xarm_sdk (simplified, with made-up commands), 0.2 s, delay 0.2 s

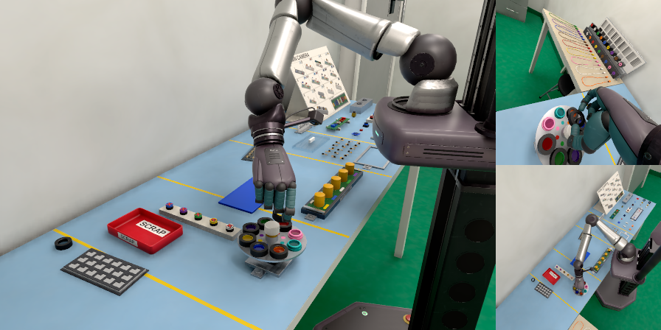R 343 294 116, -1 3 -100, -34 94 3, 18, tips 18 24 107, 18 68 108, 6 45 63, -10 43 56, -22 42 51. Base. Camera 278 955 517, 18 -90 -41, -98 -19 0
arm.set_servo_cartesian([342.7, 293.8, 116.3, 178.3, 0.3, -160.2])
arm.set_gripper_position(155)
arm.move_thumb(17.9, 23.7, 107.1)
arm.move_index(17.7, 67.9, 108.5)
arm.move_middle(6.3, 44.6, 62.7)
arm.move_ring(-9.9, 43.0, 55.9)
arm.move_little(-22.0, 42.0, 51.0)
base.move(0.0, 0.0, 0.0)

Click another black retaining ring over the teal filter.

arm.set_servo_cartesian([315.7, 306.1, 79.0, 178.3, 0.2, -145.7])
arm.set_gripper_position(23)
arm.move_thumb(18.3, 33.6, 103.2)
arm.move_index(19.1, 57.0, 104.0)
arm.move_middle(6.3, 44.6, 62.6)
arm.move_ring(-10.0, 43.2, 55.7)
arm.move_little(-21.7, 42.0, 51.0)
base.move(-0.1, 0.0, 0.0)
